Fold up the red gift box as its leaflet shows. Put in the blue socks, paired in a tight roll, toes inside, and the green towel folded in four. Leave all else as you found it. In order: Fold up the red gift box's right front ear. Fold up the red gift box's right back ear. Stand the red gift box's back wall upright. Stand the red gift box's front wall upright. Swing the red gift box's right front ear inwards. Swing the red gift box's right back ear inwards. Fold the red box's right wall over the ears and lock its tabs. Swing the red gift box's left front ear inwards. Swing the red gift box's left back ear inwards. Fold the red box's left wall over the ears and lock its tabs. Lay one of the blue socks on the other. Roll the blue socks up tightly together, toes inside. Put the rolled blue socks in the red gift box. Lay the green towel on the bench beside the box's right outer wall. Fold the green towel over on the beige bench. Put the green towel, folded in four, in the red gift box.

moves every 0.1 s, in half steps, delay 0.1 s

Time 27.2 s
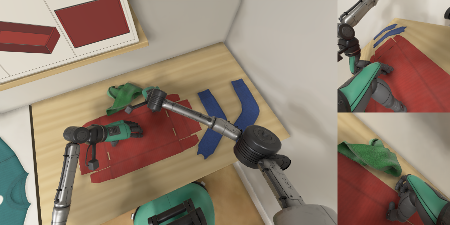C567 R475668331502600496461504592022t516521606i517573608m506544574r490540566l479539559e560613271 L453665287502600502408503462096t515513623i521394624m504393625r487393622l472396602e424630198

R504508493 Lt501497501
R504508493 Lt501497501
R505508494 Lt501496501
R505510494 Lt501496501m500505502
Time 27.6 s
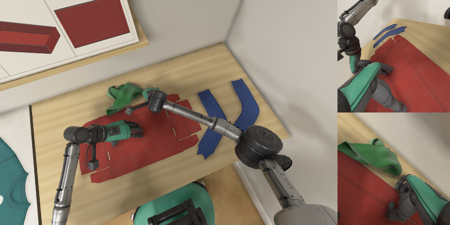C567 R476668329502600496461504592022t516521606i517574608m506544574r490540566l479539559e561613270 L453665287502600502408502462096t515511623i521394624m504393625r487393622l472396602e424630198

R504510495i500498500 Lt501497500
Ri500497499
Ri500496499 Lt500498500
Lt500498501
Ri500495500
Ri500494500
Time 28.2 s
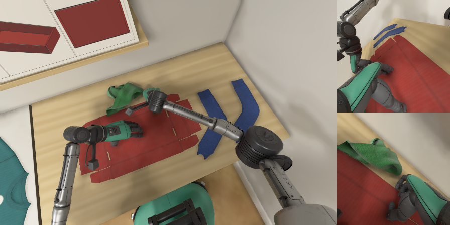C567 R476668329502600496461504592023t516521606i516575608m506544574r490540566l479539559e561613270 L453665287502600502408502462096t516509623i521394624m504393625r487393622l472396602e424630198

hold
Ri500493500
Lt499498500
Lt499499500
Ri501493499
Lm499506502
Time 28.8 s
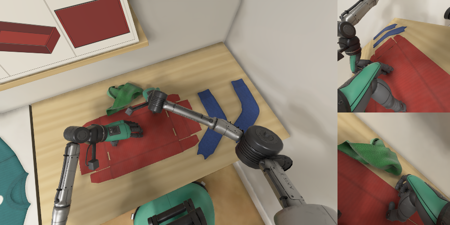C567 R476668329502600496461504592022t516521606i516574608m506544574r490540566l479539559e561613270 L453665287502600502408502462096t516509623i521394624m504393625r487393622l472396602e424630198

Ri501492498
Lm498505502
hold
hold
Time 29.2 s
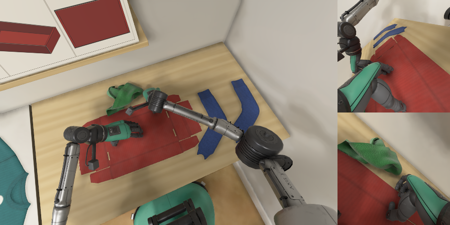C567 R476668329502600496461505592021t516522606i517572607m506544574r490540566l479539559e561613270 L453665287502600502408503462096t515509623i521394624m505394625r487393622l472396602e424630198

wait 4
R500504497
R501502498i500495499 Lm497504501
R501500498
R501498498
R501498498500500500500
R501496498
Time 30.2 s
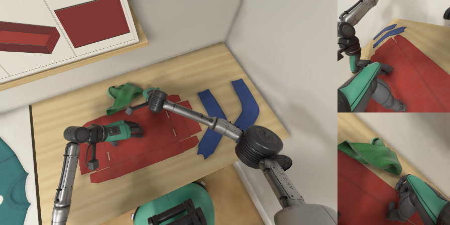C567 R476668329502600495461505592021t516522606i517572608m506544574r490540566l479539559e561613270 L453665287502600502408502462096t515508623i521394624m504394625r487393622l472396602e424630198

R501496498
R500496500
R500496500
R500494497
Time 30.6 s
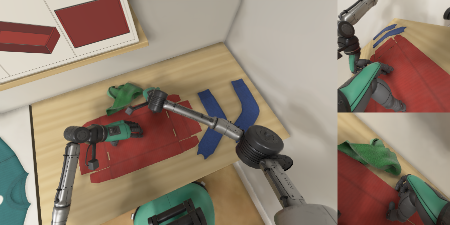C567 R476667329502600495461505592021t516522606i516572608m506544574r490540566l479539559e561613270 L453665287502600502407502462096t515508623i521394624m504394625r487393622l472396602e424630198

R500492497
R500494500i500500499 Lm497503502
R499494502i499504501
R500494500 Lt501499500
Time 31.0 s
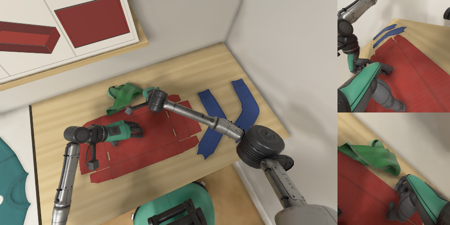C567 R476666329502600496461505592019t516522606i517568607m506544574r490540566l479539559e562612271 L453665287502600502408502462096t515508623i521394624m504394625r487393622l472396602e424630198

hold
Ri500501500 Lt501500500
Lt501499500
Lt501500500m498503501
hold
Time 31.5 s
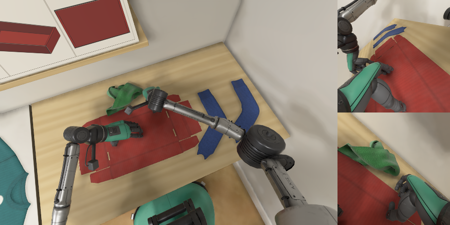C567 R476665328502600495461505592021t516522606i517572608m506544574r490540566l479539559e562612271 L453665287502600502407502462096t516509623i521394624m504394625r487393622l472396602e424630198

hold
R499502504
hold
hold
hold
hold
hold
hold
Lm497502501
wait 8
R495502503 Lm498502500
R489502504 L497516500
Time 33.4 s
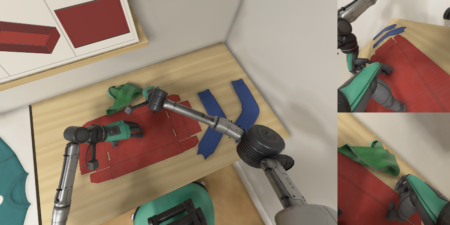C567 R476665329502600495461505592021t516522606i517572608m506544574r490540566l479539559e562612271 L453665287502600502407502462096t516509623i521394624m504394625r487393622l472396602e424630198

R485502505 L497518500
R483502504498500499500 Lm498502501
R483502504 L496518499t500499500
R482504503497500500500 L496520499m498502502
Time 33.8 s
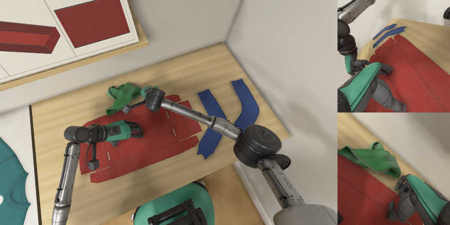C567 R474665329502600495461505592021t516522606i517572608m506544574r490540566l479539559e559612271 L453665287501600502407502462096t516509623i521394624m504394624r487393622l472396602e424630199

R485506505
R483504504 L496522499
R485506502
R484510500e483494501 L497524500m497502502
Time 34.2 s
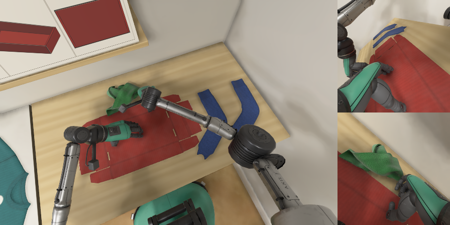C567 R470666330502600494461506592021t516522606i517572608m506544574r490540566l479539559e555612271 L453665287501600502407502462096t516509623i521394624m504394625r487393622l472396602e424630198

R487512499498500499500e486496501
R492512501e490498499
R497516500 L496526499
R497512500 Lm497501502
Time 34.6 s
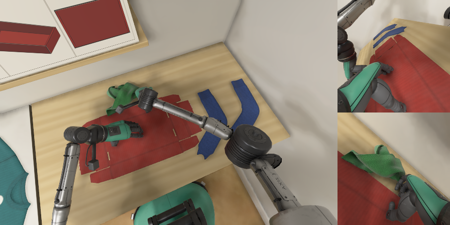C567 R468667329503600493461507592021t516522606i517572608m506544574r490540566l479539559e552611271 L453665287502600502408502462096t516509623i521394624m504394625r487393622l472396602e424630198

R501508498
R501504496
R503504497
R501504496
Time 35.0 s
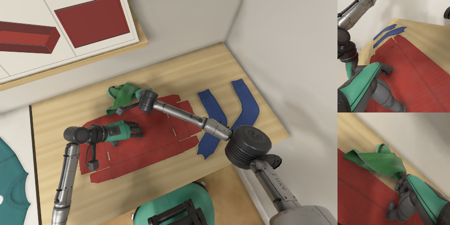C567 R468668328503600494461507592021t516522606i517572607m506544574r490540566l479539559e553612270 L453665287502600502408503462096t516509623i521394624m504394625r487393622l472396602e424630198

R503504497i500501501
R503504497
R503504497
R503506497
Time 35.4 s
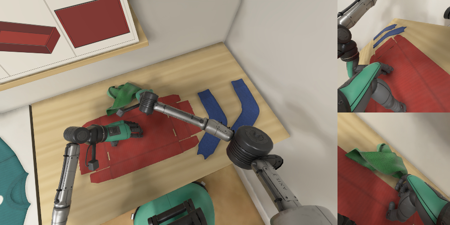C567 R469668327503600494461507592021t516522606i517573607m506544574r490540566l479539559e554612270 L453665287502600502408503462096t516509623i521394624m504394625r487393622l472396602e424630198

R502506494
R502506494
R502506494i499498500
R502508494i500496500 Lt499499500m497500501
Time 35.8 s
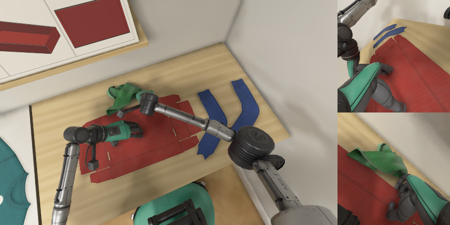C567 R469668326502600494461506592023t516522606i516576608m506544574r490540566l479539559e555612270 L453665287502600502407503462096t516509623i521394624m504394625r487393622l472396602e424630198

Ri500494500
R503508497
Ri501492499
Ri501490498
Ri501489498
Ri501488498
hold
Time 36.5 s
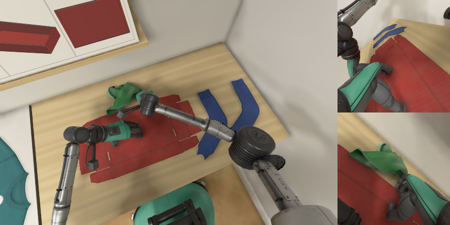C567 R469668325502600494461506592024t516521606i516577609m506544574r490540566l479539559e556613270 L453665287502600502407502462096t516509623i521394624m504394625r487393622l472396602e424630198

Ri502487497
hold
Ri502486496 Lm496501502
hold
Ri502486495
Ri502485495
hold
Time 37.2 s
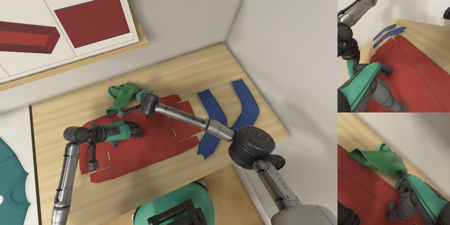C567 R469668325502600494461506592023t516522606i516576608m506544574r490540566l479539559e556613270 L453665287502600502407503462096t516509623i521394624m505394626r487393622l472396602e424630198

Ri502485495 L497526500m495501501
hold
hold
R500504494i502485494 Lt498499501
R500502494
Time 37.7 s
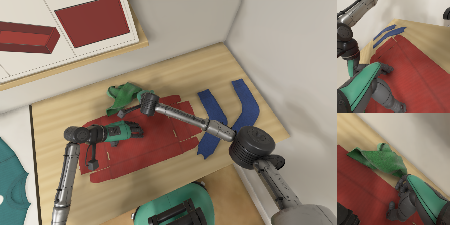C567 R470668326502600494462507592022t516522606i516574608m506544574r490540566l479539559e556612270 L454665287502600502407503462096t516509622i521394624m505394625r487393622l472396602e424630198

R500500494i502485494
R498498493 Lm494501501
R498496493 Lt497498500
R497496495
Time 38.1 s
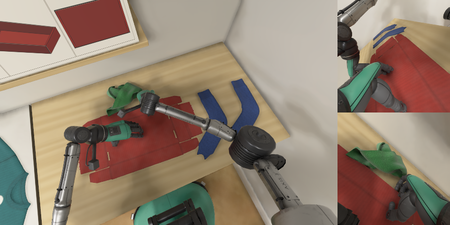C567 R470668326503600494462507592021t516522606i517572608m506544574r490540566l479539559e556612270 L454665287502600502407502462096t516510623i521394624m505393625r487393622l472396602e424630198

R497496495i502487495
R497496492i502488495
R497494492
R497494492 Lt496498500
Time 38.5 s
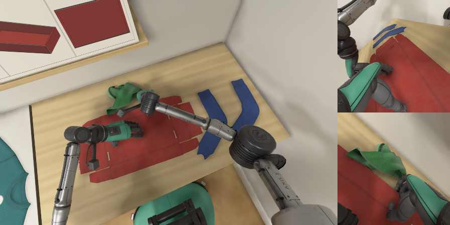C567 R470666326503600493462507592021t516522606i517571608m506544574r490540566l479539559e556612270 L454665287502600502407502462096t516509623i521394624m503392625r487393622l472396602e424630198

R497494492i502488494 Lm496503502
R498492493
R497492495i502489494
R498492499i500501500 Lt496498500m497504502
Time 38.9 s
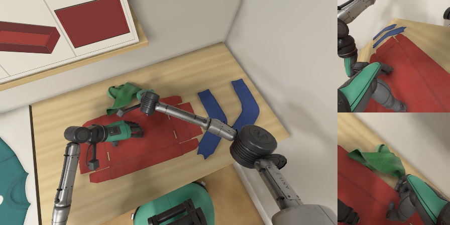C567 R470665324503600493462508592018t516522606i518565605m506544574r490540566l479539559e557612271 L454665287502600502407502462096t516509623i521394624m503392625r487393622l472396602e424630198

Ri498509504 Lt496498500m497505502
R499502504500500500500i498510504 Lm498505502
hold
Lm498506502
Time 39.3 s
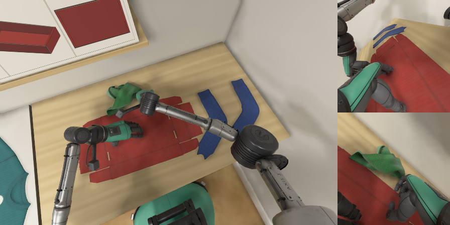C567 R470664324503600494461507592020t516522606i517569606m506544574r490540566l479539559e557612271 L454665286502600502408502462096t515509623i521394624m503392625r487393622l472396602e424630198

Ri500501501
Lm499506502
hold
R496504505 Lm499507502
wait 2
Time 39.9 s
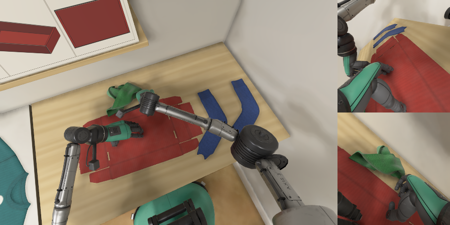C567 R470664324503600494461507592021t516522606i517572608m506544574r490540566l479539559e557612271 L454665287502600502408502462096t516510623i521394624m503392625r487393622l472396602e424630198

hold
Lm499507502
Lm499508502
hold
R500504503
hold
Lm499508502
Lm499509502
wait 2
Lt496496501
hold
Lm499509503
hold
Lm500510503
Lt496497500
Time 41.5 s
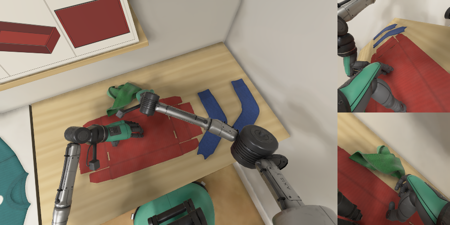C567 R470664324503600494461507592021t516522606i517572608m506544574r490540566l479539559e557612271 L454665287502600502408503461096t516510623i521394624m504393625r487393622l472396602e424630198

hold
hold
hold
Lm499511502
hold
hold
hold
Lt495496501m499511502
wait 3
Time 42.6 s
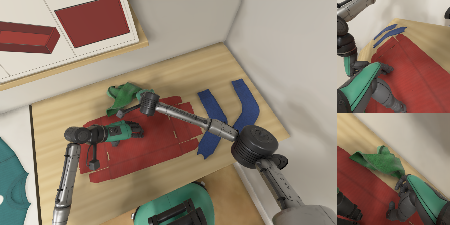C567 R470664324503600494461507592021t516522606i517572608m506544574r490540566l479539559e557612271 L454665287502600502408503461096t515510623i521394624m504393625r487393622l472396602e424630198

Lt496497500
hold
Lm499511503
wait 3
Lm499512502
hold
R500500500
R505492491500500500500
R514484478502500501500
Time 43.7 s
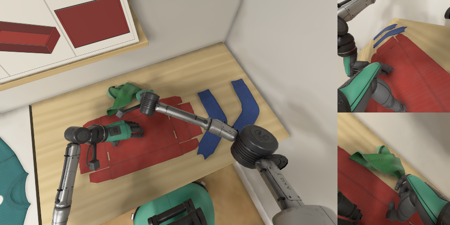C567 R470664324503600494461507592021t516522606i517572608m506544574r490540566l479539559e557612271 L454665287502600502408503462096t515510623i521394624m504393625r487393622l472396602e424630198

R522478463503500503500
R527474451504500501500 Lm499513502
R526478446e548500497
R525488444503502500500e544500496
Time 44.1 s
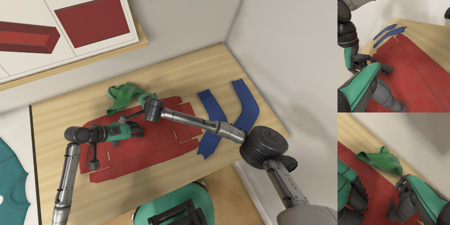C567 R474659316501600496461504592021t516522606i517572608m506544574r490540566l479539559e565613270 L454665287502600502408503462096t515510623i521394624m504393625r487393622l472396602e424630198

R523496440504502501500
R523500438504502501500
R523500435504502501500 Lm500513503
R523500435503504500500
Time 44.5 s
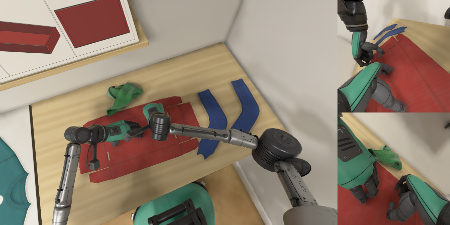C567 R480657304500600500462500593021t516522606i517572608m506544574r490540566l479539559e574614268 L454665287502600502408503462096t515510623i521394624m504393625r487393622l472396602e424630198

R523500435503504500500
R520500435503504503500
R518502436504504501500e521506489
R516502437504502501500
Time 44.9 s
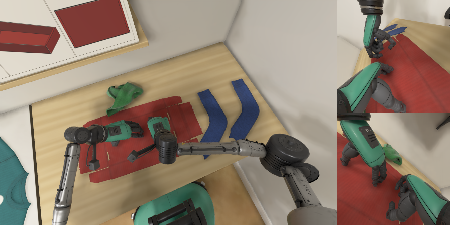C567 R485657290499600503465497594021t516522606i517572608m506544574r490540566l479539559e580616265 L454665287502600502408503461096t515510623i521394624m504393625r487393622l472396602e424630198

R514506438503502500500
R511512438503504500500
R504522437503504500500 Lt497497500
R499528441504502501500
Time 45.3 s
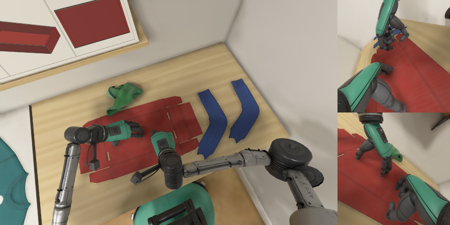C567 R489658277498600506467493594021t516522606i517572608m506544574r490540566l479539559e583619262 L454665287502600502408503461096t515510623i521394624m504393625r487393622l472396602e424630198

R497530452
R496522468500502500500 Lm499514502
R496512486500502500500
hold
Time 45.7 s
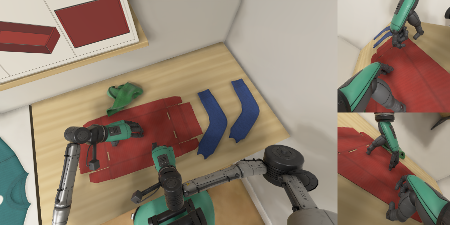C567 R488663267497600508468491594021t516522606i517572608m506544574r490540566l479539559e581623259 L454665287502600502408503461096t515510623i521394624m504393625r487393622l472396602e424630198

Lt497497500
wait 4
R499500502 Lm499514502
Re499494507
hold
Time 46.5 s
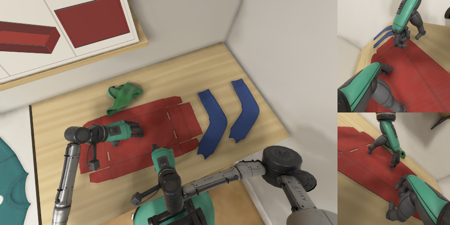C567 R488663266497600509469491595021t516522606i517572608m506544574r490540566l479539559e581624258 L454665287502600502408503462096t515511622i521394624m504393625r487393622l472396602e424630198

hold
hold
hold
hold
hold
hold
hold
hold
hold
hold
Lm499515503
hold
hold
hold
hold
hold
hold
hold
hold
hold
Lm499515502
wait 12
Lm500515502
hold
hold
hold
hold
hold
hold
hold
hold
Lm499515502
hold
hold
hold
hold
hold
Lm499515503
hold
hold
hold
hold
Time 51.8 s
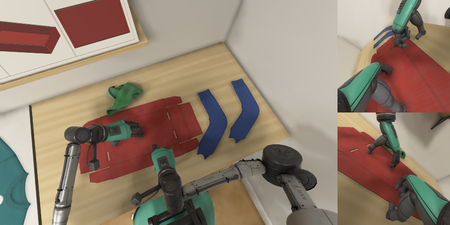C567 R488663266497600509469491595021t516522606i517572608m506544574r490540566l479539559e581623259 L454665287502600502408503462096t515511622i521394624m504394625r487393622l472396602e424630198

hold
Lm499515502
R497504503
R495510503
R495514503
R495518503
R496518502
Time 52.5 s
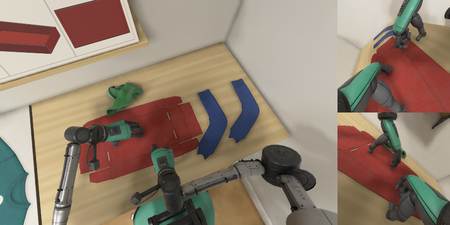C567 R488665266497600509469491595021t516522606i517572608m506544574r490540566l479539559e580623259 L454665287502600502408503462096t515511622i521394624m504394625r487393622l472396602e424630198

R496520502 Lt498497500
R497516503
R499512504
hold
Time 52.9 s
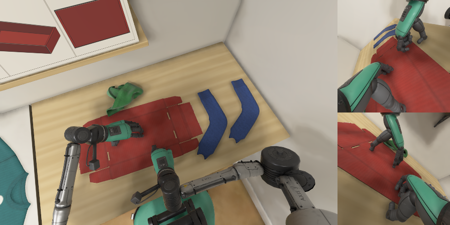C567 R487668266497600508469491595021t516522606i517572608m506544574r490540566l479539559e580624258 L454665287502600502408503462096t515510622i521394624m504394625r487393622l472396602e424630198

hold
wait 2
R496502505
R496502507
R496502510
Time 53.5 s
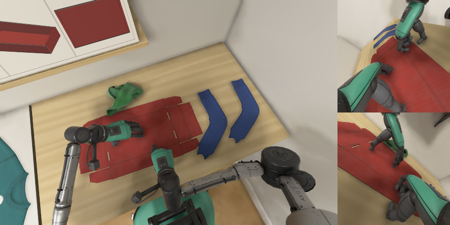C567 R487669266497600508469491595021t516522606i517572608m506544574r490540566l479539559e580624258 L454665287502600502408503462096t515510622i521394624m504394625r487393622l472396602e424630198

R496502510
R496502510
R495502509 Lm499514502
R495502509
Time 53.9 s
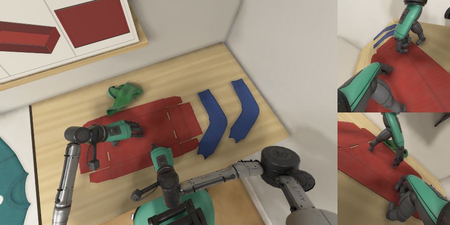C567 R487669268497600508469491595021t516521606i517572608m506544574r490540566l479539559e580624258 L454665287502600502408503462096t515510622i521394624m504394625r487393622l472396602e424630198

R496502510
R495504512
R497504513
Lt499497501
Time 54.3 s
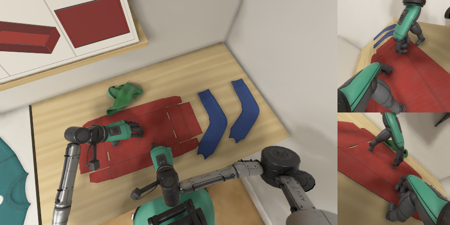C567 R487669268497600508469491595023t516520607i517572608m506544574r490540566l479539559e580624258 L454665287502600503408503462096t514510622i521394624m503394625r487393622l472396602e424630198

R496504510 Lm501514502
Lt500497501
Rt501503500
Rt501503499
hold
Rt501504499 Lm502513503
hold
Lt501497501
Rt502505499
Lt501498500
hold
Rt502506499 Lm501513502
hold
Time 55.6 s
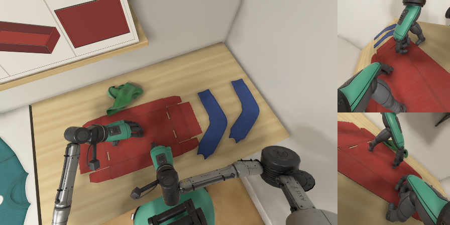C567 R487669269497600508469491595023t516520606i517572608m506544574r490540566l479539559e580624259 L454665287502600503408503461096t515510622i521394624m504394625r487393622l472396602e424630198

Rt502506498
Rt502507498
hold
R498502509
R496500510t502507498
R496498510t502508498 Lt501498501
R495496509
R495496509 Lm502511502
R495494509 Lm502510502
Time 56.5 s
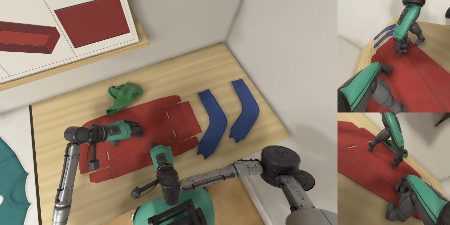C567 R487669269497600508469491595022t517521606i517572608m506544574r490540566l479539559e580624259 L454665287502600503408503461096t515510622i521394624m504396625r487393622l472396602e424630198

R495494509t501508498 Lt502498500
R495492509 Lm502509502
R495492509
Rt501509497
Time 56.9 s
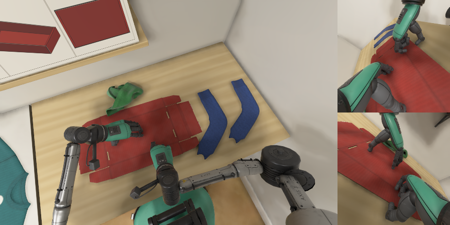C567 R487668269497600508469491595023t517520607i517572608m506544574r490540566l479539559e580624259 L454665287502600503408503461096t515510622i521394624m504396625r487393622l472396602e424630198

R495496509 Lm501509502
R495496509t501509496 Lm501508502
hold
Rt501509496 Lm502508502
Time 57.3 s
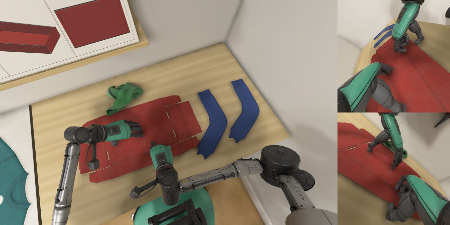C567 R486667269497600508469491595023t517520607i517572608m506544574r490540566l479539559e580624259 L453665287502600503408503461096t515510622i521394624m504395625r487393622l472396602e424630198

hold
Lm502507502
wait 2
Lm502506502
hold
R496496510
L497530495
R496494510 L498532493t502499501m502506502
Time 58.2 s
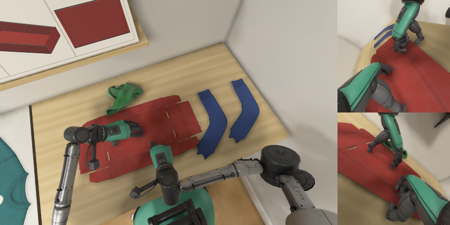C567 R486667269497600508469491595022t517521607i517572608m506544574r490540566l479539559e580624259 L453665287502600503408503461096t515510622i521394624m504395625r487393622l472396602e424630198

R495494512 L498534493m502505502
R494492513
R494492513t500508497 L495536493t503498500
R492490515 Lm502504502
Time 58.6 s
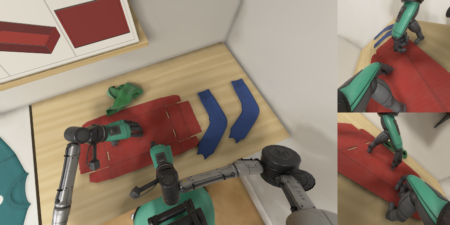C567 R486667269497600508468491595022t517521607i517572608m506544574r490540566l479539559e580624259 L454665287502600503408503461096t515510623i521394624m504395625r487393622l472396602e424630198

R494490516
R496496507t500498501 Lm502504503
R498496506t500494502
R498494506 Lm501504503
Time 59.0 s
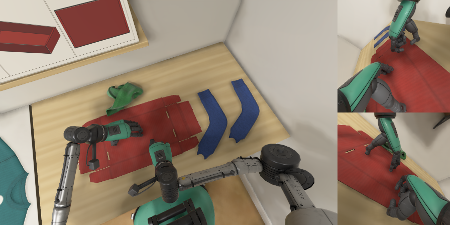C567 R486665271497600509469491595015t517528604i517572608m506544574r490540566l479539559e579623260 L453665288502600503408503461096t516509622i521394624m505394625r487393622l472396602e424630198

R498494506 Lm501504502
R498494506
R498494506
Lt501499501m501503502
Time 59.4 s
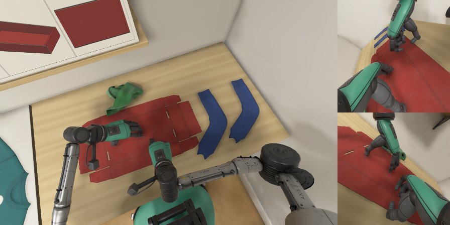C567 R485664272497600509469491595021t517522606i517572608m506544574r490540566l479539559e579623260 L453665288502600503408503461096t516509622i521394624m505394626r487393622l472396602e424630198

R499500504
hold
L498536493
Lm501502501
hold
